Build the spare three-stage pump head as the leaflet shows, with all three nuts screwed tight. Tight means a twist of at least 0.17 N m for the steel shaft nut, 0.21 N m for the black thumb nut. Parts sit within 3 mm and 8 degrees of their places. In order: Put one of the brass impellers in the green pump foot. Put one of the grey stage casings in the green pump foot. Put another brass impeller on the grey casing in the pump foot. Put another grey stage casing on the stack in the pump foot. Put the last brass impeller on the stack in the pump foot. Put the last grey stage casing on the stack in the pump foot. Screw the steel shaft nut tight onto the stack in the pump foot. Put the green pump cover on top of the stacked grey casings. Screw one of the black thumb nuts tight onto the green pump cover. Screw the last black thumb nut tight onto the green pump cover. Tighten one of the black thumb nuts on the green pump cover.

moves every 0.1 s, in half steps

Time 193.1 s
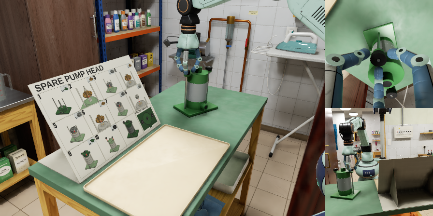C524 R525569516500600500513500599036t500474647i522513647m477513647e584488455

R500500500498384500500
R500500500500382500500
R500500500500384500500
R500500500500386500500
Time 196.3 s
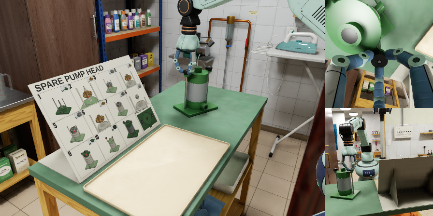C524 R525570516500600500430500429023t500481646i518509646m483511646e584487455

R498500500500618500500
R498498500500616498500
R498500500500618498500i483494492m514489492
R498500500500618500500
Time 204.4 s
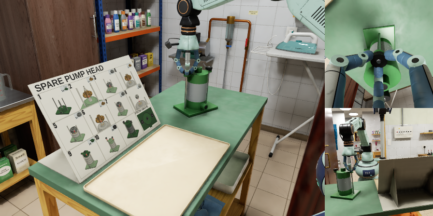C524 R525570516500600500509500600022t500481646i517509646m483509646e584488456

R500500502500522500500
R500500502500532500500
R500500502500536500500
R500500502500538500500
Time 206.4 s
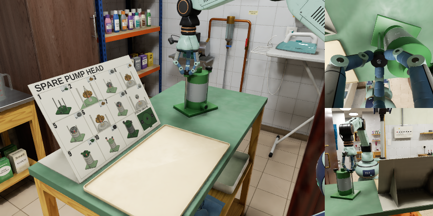C524 R525570515500600499595500530022t500481645i518508646m484510646e584488456

R500500502500530500500i462486472m533477472
R500498502500524500500
R500498502500516500500
R500500502500512500500
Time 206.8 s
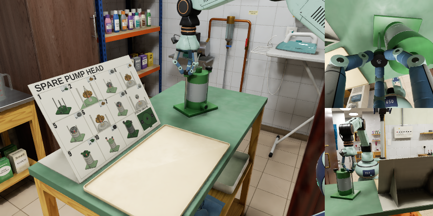C524 R525570515500600499599500510022t500481645i518508646m485511646e584488456

R502500502500512500500i461487473m532476472
R502498502500512500500
R500498502500510500500
R500500502502510500500
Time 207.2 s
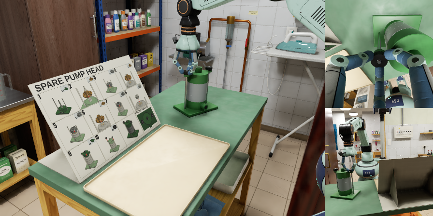C524 R525570515500600499600500503022t500481645i518508646m485511646e584488456

R502500502502512500500
R502498502500512500500i461488472m532475472
R500498502500512500500
R500500500500498500500
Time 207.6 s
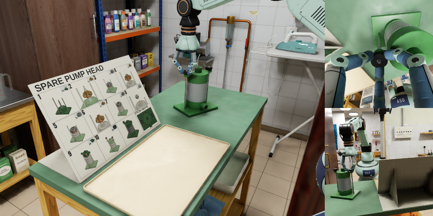C524 R525571515500600500600500495022t500482645i518509646m484511646e584488456

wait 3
Ri460488472m532475472
Rt500520490i470490482m525482483
R500498500t500506497i490497496m508494496
R500496502t500499500i501500500m499501500
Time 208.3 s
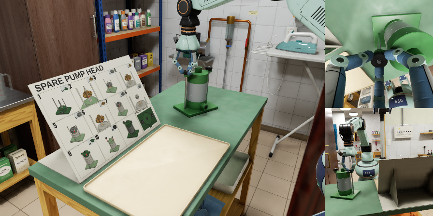C524 R525570515500600500600500498023t500481646i518509646m484511646e584488456

R502494502t500497500i502502500m497501500
R502492502t500496500i503502500m497501500
hold
R500498500
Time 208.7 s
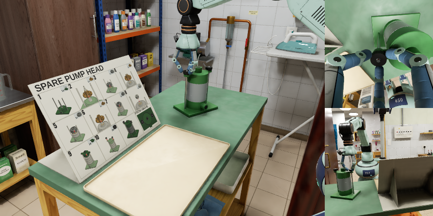C524 R525569516500600500600500498030t500477646i520511646m481512647e584488456

Ri501501500m498501500
Rt500499501i501501500
R500496500t500496501i503502500m496502500
R500482500500496500500i502502500m497501500
R504468502500486500500i502502500
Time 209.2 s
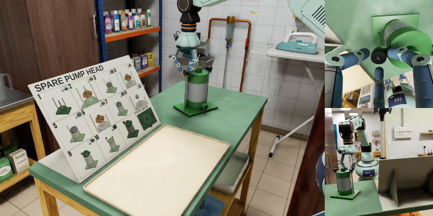C524 R525567516500600500600500500038t500473647i524513647m477514647e584487455

R517462511500462500500
R531464520500436500500m499500500
R539474524500416500500
R540484528500404500500
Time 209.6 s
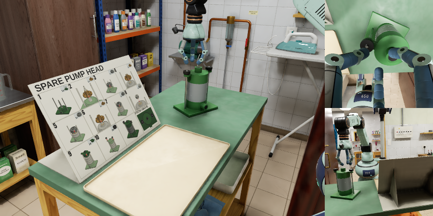C524 R532560520500600500586500550040t500472647i524514647m476514647e588484456

R541492526498400500500
R539496524498400500500
R539498524500400500500
R541502526500398500500
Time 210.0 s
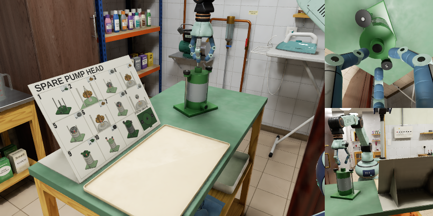C524 R541559526500600500528500596040t500472647i524514647m476514647e592483458

R541506526500400500500
R542512528500404500500
R539524524500418500500
R533538520500438500500
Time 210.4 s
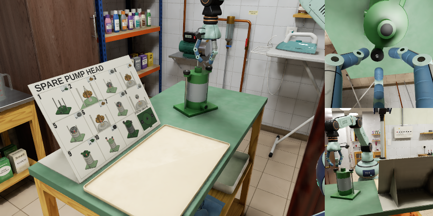C524 R550563531500600500462500593040t500472647i524514647m476514647e596482460

R517540511500464500500
R506534502500488500500
R500520500500498500500
hold
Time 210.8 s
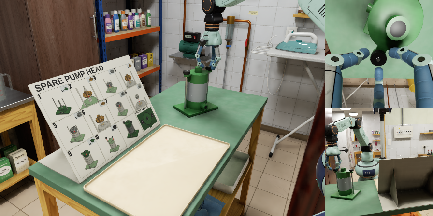C524 R551569532500600500453500588040t500472647i524514647m476514647e596484462

hold
Rt500502500i499500500m501499500
R500504498500502500500t500512500i490494500m511494500
R500508498500506500500
R500506500500512500500t500502499i497498499m503499499
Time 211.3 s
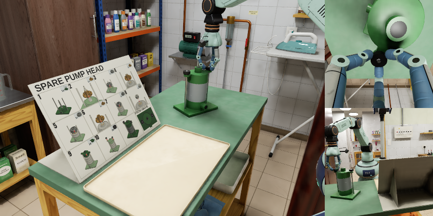C524 R551570532500600500456500590026t500480648i518510647m482511648e596484462

R500504502500518500500t500508495i490495494m510494493
R498504502500526500500t500519489i478488485m522486484
R498500500500530500500t500520490i476488485m523485485
R498500500500530500500t500523488i473487483m525483483
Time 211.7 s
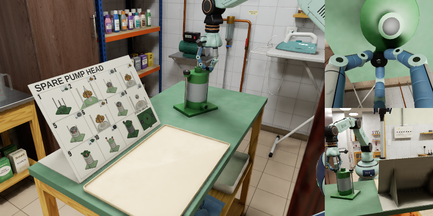C524 R551570532500600500474500596023t500480646i519508645m485512645e596484462

R498498500500532500500t500526485i469486479m527480479
R498498500500532500500t500528483i465486476m529477476
R500498502502532500500m528475476
R500498502502524500500i465489477m527473476
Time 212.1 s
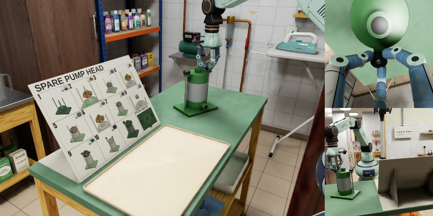C524 R551570532500600500496500600022t500481645i519504645m486514645e596484462

R500498502500514500500i465491477m526472476
R500498502500512500500
R500498500500512500500
R500498500500512500500i464492476m526471475
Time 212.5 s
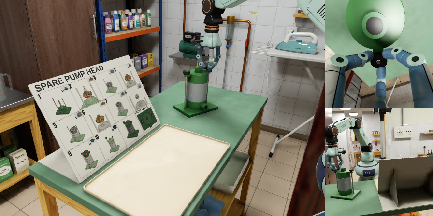C524 R551570532500600500505500600022t500481645i518505645m486514645e596484462

R500498500500510500500
R500498500500510500500i464493477m526470475
R500498500500512500500
R502498500500512500500
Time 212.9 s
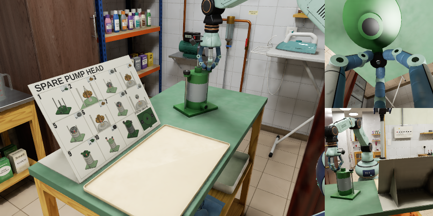C524 R551570532500600499512500599022t500481645i517507645m484513645e595484462

R502498500502512500500m527470474
R502498500502512500500
R502498500500512500500
R502498500500512500500i465493477m526469473
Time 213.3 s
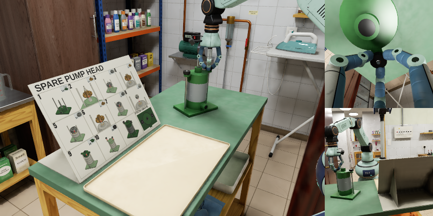C524 R551570532501600500519500598022t500481645i517507645m484513645e596484462

R502498500500512500500
R502498500500512500500
R502498500500512500500
R502498500500512500500
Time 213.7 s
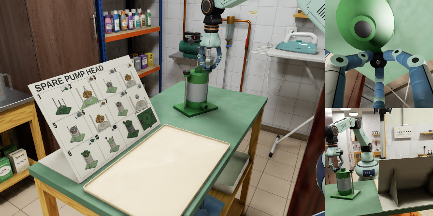C524 R551570532501600500527500596022t500481645i516508645m483512646e595484462

R502498500500512502500t501528483i466493478m527469473
R502498500500512502500
R504498500500512500500
R504498500500512500500
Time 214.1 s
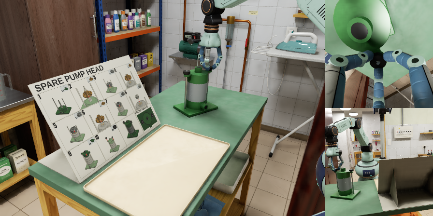C524 R551570532500600500536500593022t500481645i515509644m481510646e596484462

R504498498500512500500
R502500500500500500500i468492479
hold
hold
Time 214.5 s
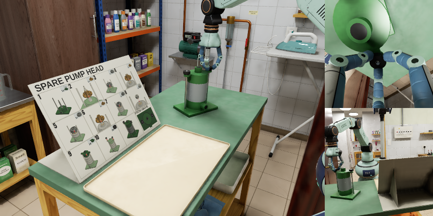C524 R551570532500600500536500593022t500481645i514509644m481510646e595485462

hold
Ri469492480
Rt500525485i473490482m531474474
R504498498t500512495i487496494m514486492
R504496498t500499500i500501500m500500501
R504494498t500498500i501502500m498501500
R506492498t500497500i501502500m497501500
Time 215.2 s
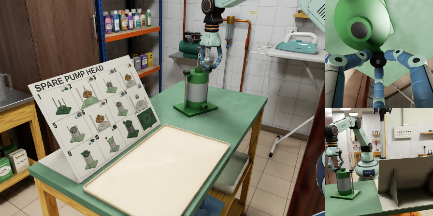C524 R551570532500600500536500593028t500478646i518510646m480512646e596484462

Ri500501499
R502496500m499500500
Rt500500499
hold
Rt500499500i499500499m499500500
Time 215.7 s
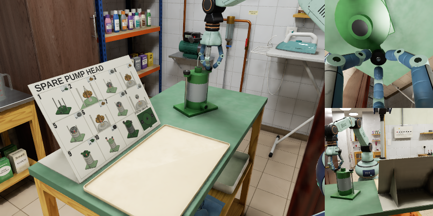C524 R551569532500600500536500593030t500477646i518511645m478512646e596484462

R500484498t500495501i505503500m496502500
R500460500t500494501i508504500m496503500
R502442498500482500500i507504501
R502432496500458500500i504502501
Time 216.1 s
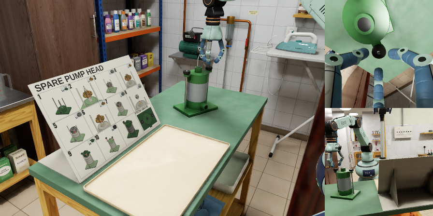C524 R552561532500600500531500595041t500471646i524514645m475514646e597482460

R504438492504446502500
R509450486508440504500i501500501
R513458481512438505500
R515464477516438505500
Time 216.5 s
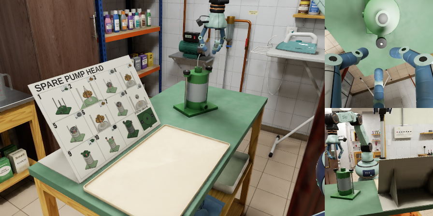C524 R553550529497600505488494599043t500471646i526515646m474515646e601474454

R517472475518438505500
R520478473520440503500
R522482471524440503500
R522486469524442501500
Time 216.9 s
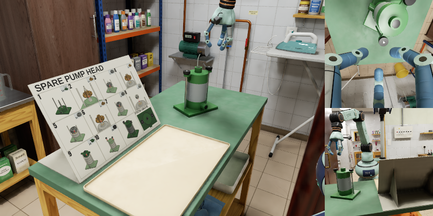C524 R557544524488598518445478581043t500471646i526515646m474515646e609463441

R522490469526442499500
R522494469528442498500
R524496465530444496500
R524496463530444494500
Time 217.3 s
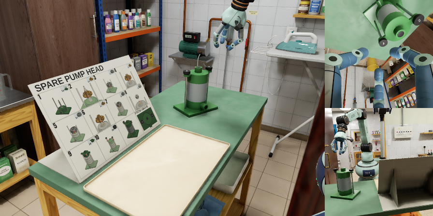C524 R562543517479592532416466543043t500471646i526515646m474515646e617455427

R526496463531446490500
R528496460531446488500
R526496459525452487500
R526496461519462487500
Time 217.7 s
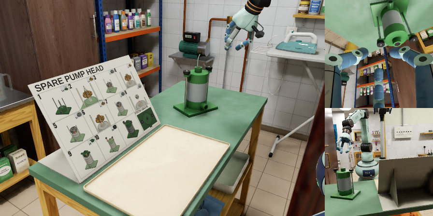C524 R567542509471586542405469499043t500471646i526515646m474515646e625451415

R517498475511476491500
R507500490504492496500
hold
hold
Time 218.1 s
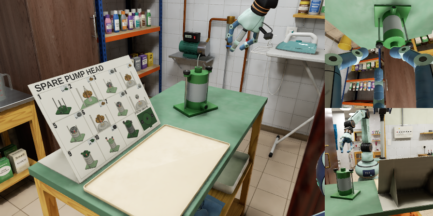C524 R570542505470585544404473488043t500471646i526515646m474515646e627450411

hold
hold
hold
hold
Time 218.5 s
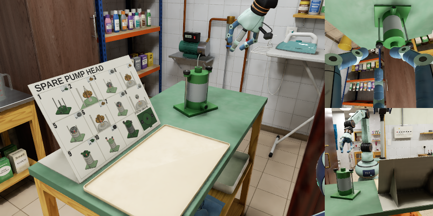C524 R570542505471585543404473488043t500471646i526515646m474515646e627450411

hold
hold
hold
hold
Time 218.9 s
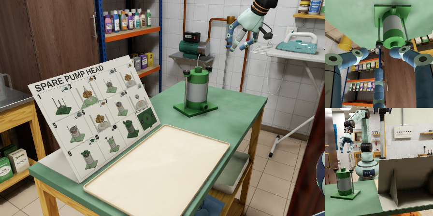C524 R570542505471585543404473488043t500471646i526515646m474515646e627450411

done
